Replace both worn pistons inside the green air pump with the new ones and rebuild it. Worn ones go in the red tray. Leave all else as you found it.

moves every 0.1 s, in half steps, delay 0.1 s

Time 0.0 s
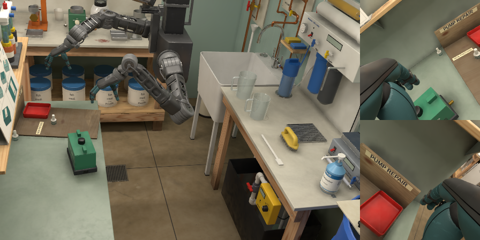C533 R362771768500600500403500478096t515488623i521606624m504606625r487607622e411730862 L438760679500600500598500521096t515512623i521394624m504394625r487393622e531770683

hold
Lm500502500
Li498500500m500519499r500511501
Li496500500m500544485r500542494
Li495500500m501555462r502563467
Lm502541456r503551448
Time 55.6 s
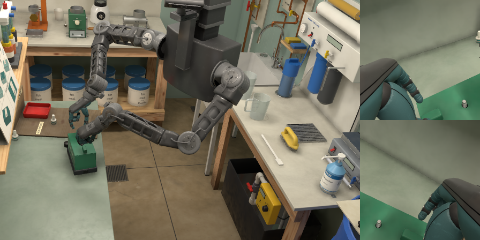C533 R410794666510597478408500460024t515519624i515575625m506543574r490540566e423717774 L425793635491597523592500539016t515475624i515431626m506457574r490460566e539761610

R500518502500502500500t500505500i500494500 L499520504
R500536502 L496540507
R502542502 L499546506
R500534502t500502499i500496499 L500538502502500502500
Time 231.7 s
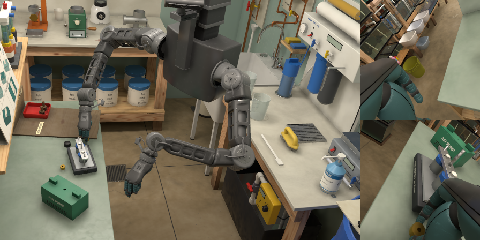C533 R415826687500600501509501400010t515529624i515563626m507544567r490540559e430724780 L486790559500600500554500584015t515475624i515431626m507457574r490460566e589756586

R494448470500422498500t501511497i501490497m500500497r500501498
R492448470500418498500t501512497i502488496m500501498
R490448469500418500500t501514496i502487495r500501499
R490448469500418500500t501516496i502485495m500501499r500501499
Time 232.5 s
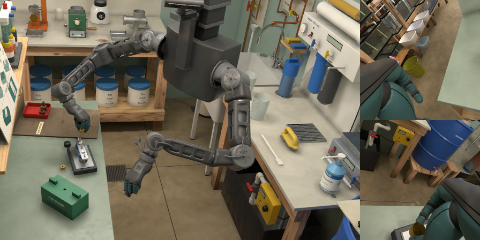C533 R412804675500600500595499469010t515529624i516563625m507545563r490543556e424741758 L486790559500600500554500584015t515475624i515431626m507457574r490460566e589756586

R492490470502418500500e478510408
R492494468502420500500e473486415
R493506476502436500500e475476434
R493520486500456500500e485480456
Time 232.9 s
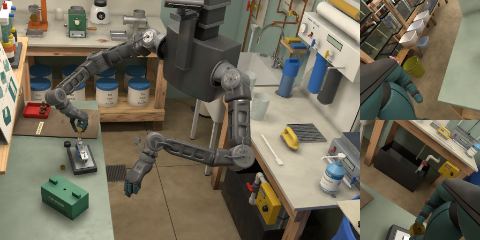C533 R411801668500600500596500529010t515530624i516563625m507545563r490543556e420742739 L486790559500600500554500584015t515475624i515431626m507457574r490460566e589756586

R497520495500478500500t502514496i501485495e493490476
R500510498t501509498i500490497
Rt501507499i500492498
R500500500500500500500i501493498
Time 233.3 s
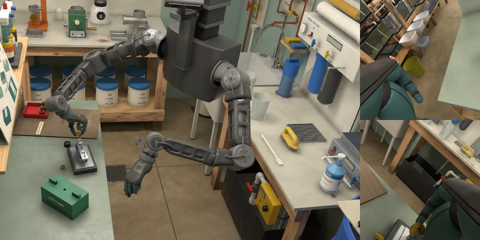C533 R410804666500600500588500548010t515529624i516563625m507545563r490543556e418740733 L486790559500600500554500584015t515475624i515431626m507457574r490460566e589756586

Rt501508498r500500501
Rm500500501
hold
R500502500
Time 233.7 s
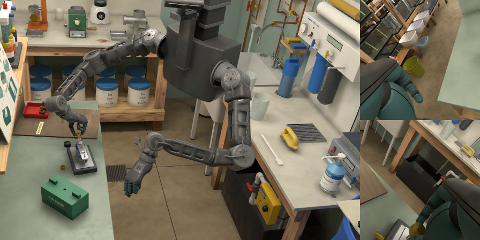C533 R410804666500600500588500548011t515529624i515564625m507545563r490543556e418740732 L486790559500600500554500584015t515475624i515431626m507457574r490460566e589756586

R498504500
R500508500
R500508500
R500510500
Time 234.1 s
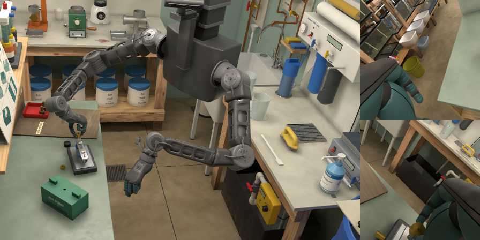C533 R409805666500600500588500548011t516529624i515564625m507545563r490543556e418740732 L486790559500600500554500584015t515475624i515431626m507457574r490460566e589756586

R500510500
R500508500
R500508500
R500510500
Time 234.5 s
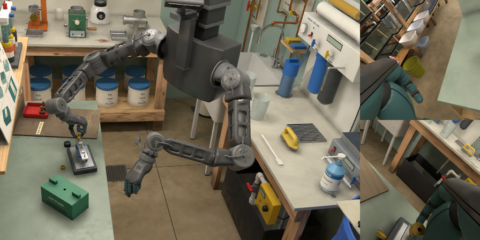C533 R409807666500600500588500548011t516529624i515564625m507545563r490543556e418741732 L486790559500600500554500584015t515475624i515431626m507457574r490460566e589756586

R500510500
R500508500
R500504500
Rt500507498i501491498
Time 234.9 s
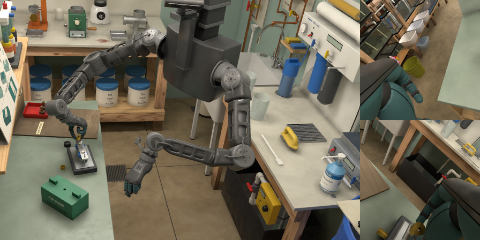C533 R409809666500600500588500548010t516529624i515564625m507545563r490543556e418741731 L486790559500600500554500584015t515475624i515431626m507457574r490460566e589756586

Rt500509498i502489497
Rt500511497i502487496
R500500500t500513497i502486496m500500499r500500499
Rt501513496i502485495
Ri502486496
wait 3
R500500500500544502500t500511497i502488496
R500500498500588502500t500506499i501493498
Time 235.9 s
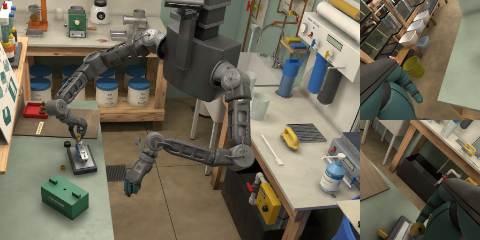C533 R410809666500600500589500545010t516530624i515564625m507545562r490543556e418741731 L486790559500600500554500584015t515475624i515431626m507457574r490460566e589756586

R500502498500606500500m500500501r500500501
R501502496498608500500t501507499i501491498
R498500498498608502500t501509498i502490498e513480593
R498500498500608502500t500510497i502489497
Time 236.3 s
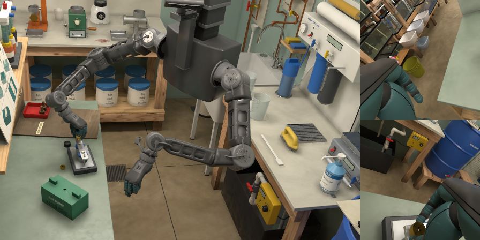C533 R410809666500600500595500469010t515529624i515564625m507545563r490543556e421741746 L486790559500600500554500584015t515475624i515431626m507457574r490460566e589756586

R496502497500608502500t500512497i502487496r500500499
R496502497498606502500t500513496i501486495m500500499
R496500497498592502500t500514496
R496500499498576502500
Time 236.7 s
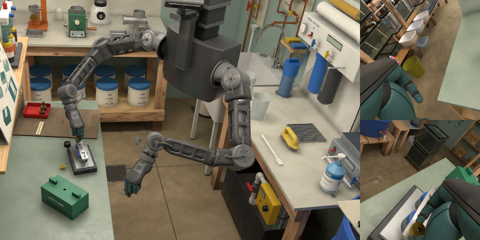C533 R410809666500600501545501411010t516529624i516563625m507545563r490543556e423734764 L486790559500600500554500584015t515475624i515431626m507457574r490460566e589756586

R494500499498568502500
R496500499500566502500
R496500497500566502500e518508520
R496500497500564502500e535542519
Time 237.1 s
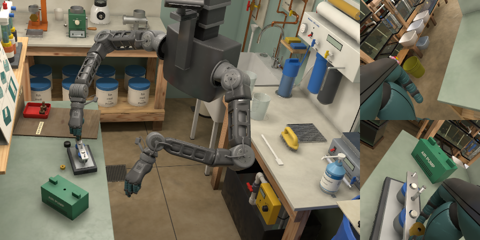C533 R410809666501600501502501400010t516529624i515563625m507545562r490543555e425727771 L486790559500600500554500584015t515475624i515431626m507457574r490460566e589756586

R499500496500572502500e558580518
R496500497499586504500e576606508
R494500501499598504500
R492500500502606502500
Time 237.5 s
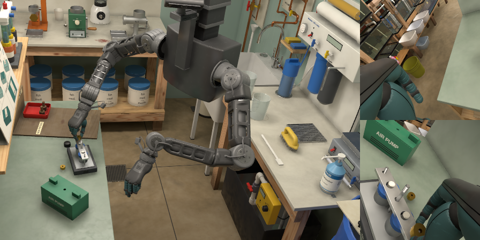C533 R410810665501600500442500418010t514528624i515562625m507545562r490543555e436742775 L486790559500600500554500584015t515475624i515431626m507457574r490460566e589756586

R491500502502610502500
R493498503501610504500
R495498503501610504500t502515496i502489497
R495500503502610502500e548568385
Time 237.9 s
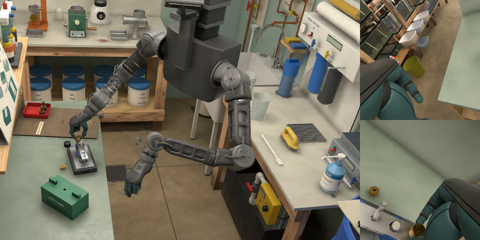C533 R409810666501600499401500484010t515528624i515562625m507545562r490543555e452765763 L486790559500600500554500584015t515475624i515431626m507457574r490460566e589756586

R497498504502592500500
R498498502504550501500
R500500502504516501500
Rt503516496
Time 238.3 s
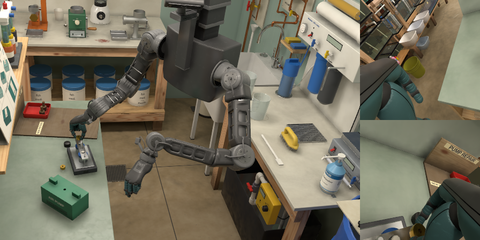C533 R409810666500600499406501535010t514528624i516562625m507545562r490543555e460776744 L486790558500600499554500584015t515475624i515431626m507457574r490460566e589756586

hold
Rt501510498i500494498
R498500502500498500500t500501500i500499500
R498500502500480500500t500498500i500502500
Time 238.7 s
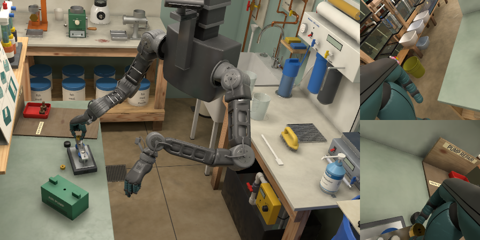C533 R409810666500600500407500537011t515528625i516562625m507545562r490543555e461776743 L486790559500600500554500584015t515475624i515431626m507457574r490460566e589756586

R498500502502438500500t500497500i500503500
R500500502502404498500i500503500e458448604
R502500502500392498500
R502500498500390498500e438410604
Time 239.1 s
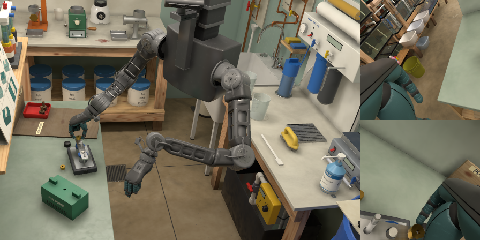C533 R408810666500600501401500489016t515524625i516565625m507545562r490543555e456770755 L486790559500600500554500584015t515475624i515431626m507457574r490460566e589756586

R504500499500390498500t499501499
R504500499500390498500
R504500499498394498500t500501500i500501500m500499503r500499503
R504500499498400498500i499502500m500498507r500499505e418384514
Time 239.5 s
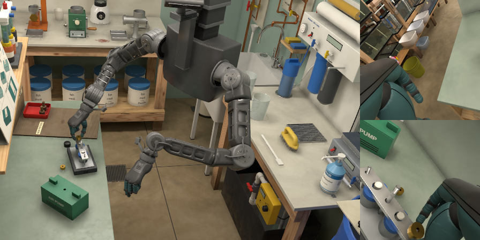C533 R409810666499600501438501421015t514525624i516565625m507545562r490543556e441750773 L486790559500600500554500584015t515475624i515431626m507457574r490460566e589756586

R500498500498416498500m500498507r500499505e426396495
R495498503498430498500t500501500m499500506r500499506e444422484
R497500504498436498500m499501504r500499505e463454480
R497500504500436500500m499501504r500499504
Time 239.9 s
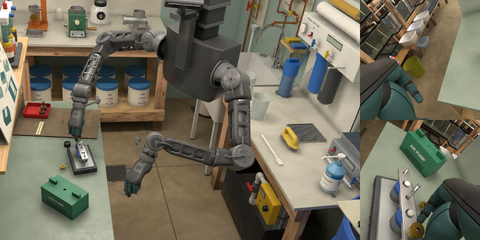C533 R409810666500600501493501400015t515525624i515568625m506543570r490541563e427730773 L486790559500600500554500584015t515475624i515431626m507457574r490460566e589756586

R500500502500432500500m500500502
R502500500500430498500m500500502r500500501
R502500498500420498500r500500501
R500500498500406498500
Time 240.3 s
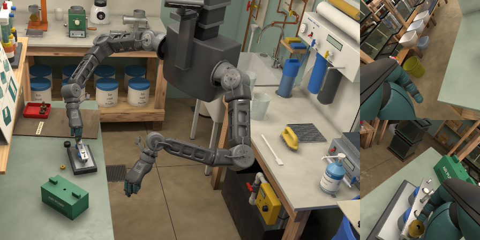C533 R409809666500600501542501409015t515525624i515568625m506543573r490540565e424731768 L486790559500600500554500584015t515475624i515431626m507457574r490460566e589756586

R500500498500394498500
R500500500500392500500
R500500500500392500500
R500500502502392500500
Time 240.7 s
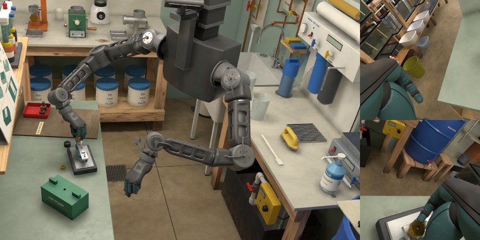C533 R409809666500600499594500465015t515525624i515568625m506543574r490540566e422740752 L486790559500600500554500584015t515475624i515431626m507457574r490460566e589756586

R500500500502392500500e485502413
R500500502502392500500
R498500502502420502500
R498502500502462502500
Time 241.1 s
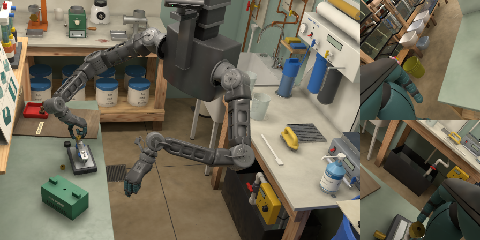C533 R410809666501600499591499541015t515525624i515568625m506543574r490540566e419742734 L486790559500600500554500584015t515475624i515431626m507457574r490460566e589756586

R500502502
hold
Rt500501500
Rt500505500i500496500
R498500500500504500500
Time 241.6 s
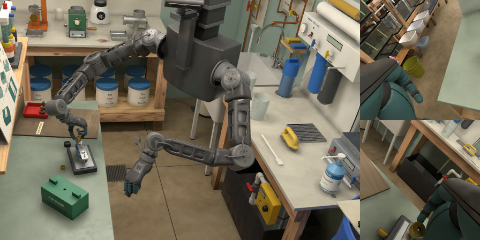C533 R409809666500600500587500549015t515526624i515568625m506543574r490540566e419742731 L486790559500600500554500584015t515475624i515431626m507457574r490460566e589756586

Rt500505500i500496500
R500500500500504500500t500501500i500498500
R500500500500530500500t501505498i501493498m500500499r500500499
R500502500500572502500t502510497i502488497m500500497r500500497
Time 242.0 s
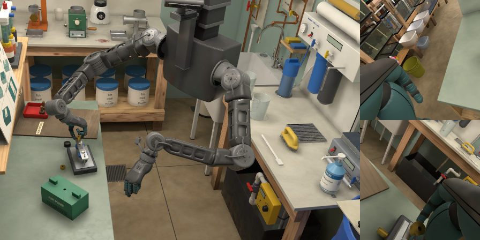C533 R409809666500600500589500546011t514529625i515567626m506543574r490540566e419742731 L486790559500600500554500584015t515475624i515431626m507457574r490460566e589756586

R500502500500600502500
R500500500500606500500t501507498i501491497m500500497r500500497
R498500500500608500500t502508498i501490497m500500497r500500497e512482588
R498500500498608502500t502510498i501489497m500500497
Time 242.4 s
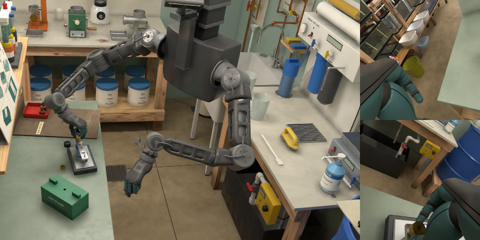C533 R410809666500600500599500485008t514531624i516565625m506543571r490540563e421742744 L486790559500600500554500584015t515475624i515431626m507457574r490460566e589756586

R498498500498608502500t502512497i501488497m500500497r500500497
R498500500498608502500i502487496m500500497
R498500498498598502500m500500497r500501497
R498498498498582502500m500500497
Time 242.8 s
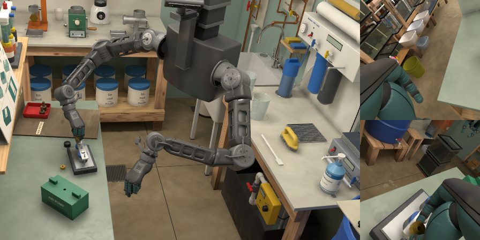C533 R409810666500600501558501418008t515531624i516564625m506543567r490540559e424735763 L486790559500600500554500584015t515475624i515431626m507457574r490460566e590756586

R498500500498572500500i501488496m500501498r500501498
R498500498498568500500t501506498i499494498m500501498r500501498e509484526
R500498498500568500500t501504499i499496499m500501499r500501499e521510525
R501498496500568500500m500500501r500501500e536542522
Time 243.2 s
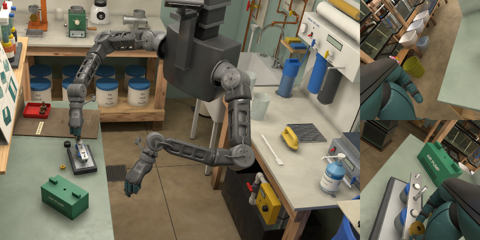C533 R409810666500600501505501400009t515530624i516564625m506544564r490542557e425728771 L486790559500600500554500584015t515475624i515431626m507457574r490460566e589756586

R501500496500572502500t501506499r500500501e558576518
R501500496500586502500t502508498i500495499e576602506
R500500498500600502500t503511497i501494498m500501500
R498500500500606502500t504512497i501493498m500501499r500501499
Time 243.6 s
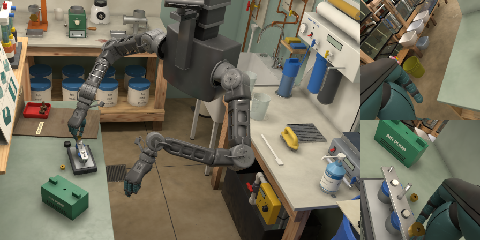C533 R409810666500600501452501413010t514529624i515563625m506544564r490542557e436743775 L486790559500600500554500584015t515475624i515431626m507457574r490460566e589756586

R498500498500608502500t504513497i501491498
R498498498500610502500t503514496i501490497
R498498498500610502500e559586394
R498498498502608502500t503515495
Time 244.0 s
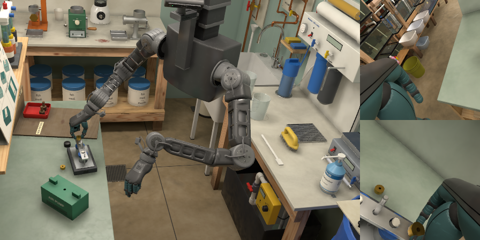C533 R409810666500600499404500473010t515529624i515562625m506545563r490543556e454766763 L486790559500600500554500584015t515475624i515431626m507457574r490460566e589756586

R499498496502594500500t503515496
R501498496502556500500i501492498
R499498496
hold
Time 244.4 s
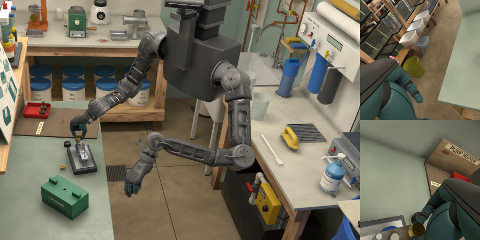C533 R409810666500600499407500536009t513529624i515562625m506545563r490543556e463776744 L486790559500600500554500584015t515475624i515431626m507457574r490460566e589756586

hold
Rt503510497i501494498
R500498498500488498500t501502500i500498500
R500498498500452498500t500498500i500502500
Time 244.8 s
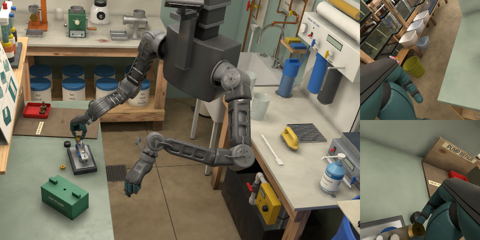C533 R409810666500600500407500536010t513529624i515563625m506545563r490543556e463777743 L486790559500600500554500584015t515475624i515431626m507457574r490460566e589756586

R498500498502412498500t500497500i500503500e458456593
R500500498502394498500
R502500498500390498500i500501500
R504502499498390498500e432402594
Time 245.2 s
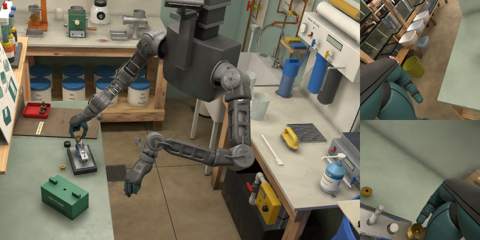C533 R409809666500600501403500475015t514525624i515566625m506545563r490543556e456769759 L486790559500600500554500584015t515475624i515431626m507457574r490460566e589756586

R502502498500392498500m500500501r500499501
R502500498500394498500t501500500i500501500m500498504r500498505
R502500498499398496500m500499503r500499505e414384521
R500500502498412498500r500499505
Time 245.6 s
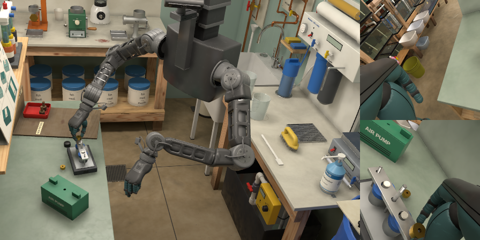C533 R410810665499600501450500414014t514526624i515566625m506544566r490542559e440747774 L486790559500600500554500584015t515475624i515431626m507457574r490460566e589756586

R495500503500426498500i500501500m500500502r500499504
R498502502500432498500r500499504
R496500501500430498500m500498505
R498500502500428498500
